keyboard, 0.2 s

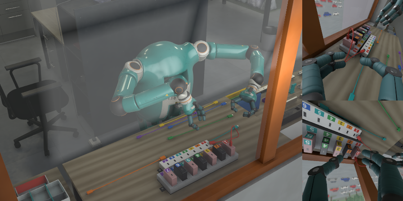R 192 1029 1338, 43 90 1, 44 -22 87, 45, tips 0 -32 146, 12 31 147, -12 31 147. L 417 1078 1468, -51 42 -75, -86 -18 48, 30, tips 0 25 130, 12 -23 131, -12 -23 131. Base. Camera 1233, -2 55 83, 100 4 0

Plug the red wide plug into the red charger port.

L> a1 f14 s2 k7 e5 l7 x1
